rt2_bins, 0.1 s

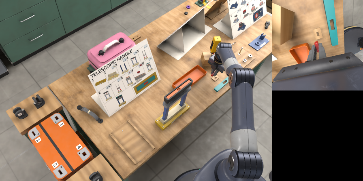R 537 -449 894, 0 0 -100, -100 -2 0, 11. Base. Camera 94 544 2189, 42 -35 -84, -64 -77 0

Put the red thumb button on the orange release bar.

0 132 145 140 128 128 128 255 128 128 128
